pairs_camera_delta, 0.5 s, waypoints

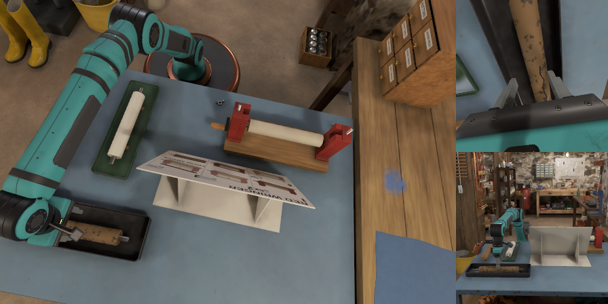R -437 203 675, -10 36 93, -16 91 -38, 62. Camera 805, 10 -36 -93

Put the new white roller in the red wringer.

position x=+22 y=-80 z=-7 rotation rx=+1.8 ry=-6.0 rz=-15.3 grip=+8
